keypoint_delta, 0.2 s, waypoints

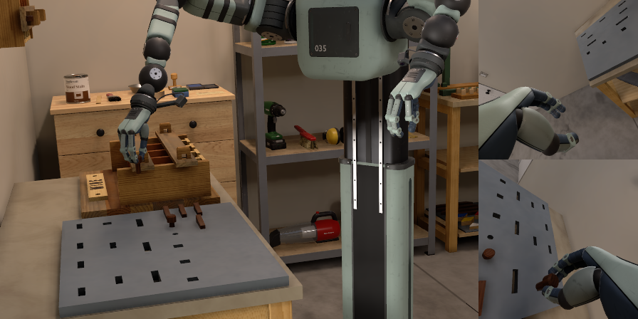R -260 368 1633, 0 100 -1, -52 -1 -85, 15, tips 13 26 104, 20 54 106, 5 53 105, -9 36 47. L 305 270 1337, 0 100 0, 74 0 67, 35, tips 13 -16 104, 20 -63 105, 5 -63 105, -8 -34 55. Base. Camera 540, -1 23 97, 100 5 0

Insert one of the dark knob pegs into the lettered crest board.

R470500541493499487509500512t501511496i499492497m500494498r500500500 L500500500496500497503500503t500500500i500500500m500501500r500500500 B500500500
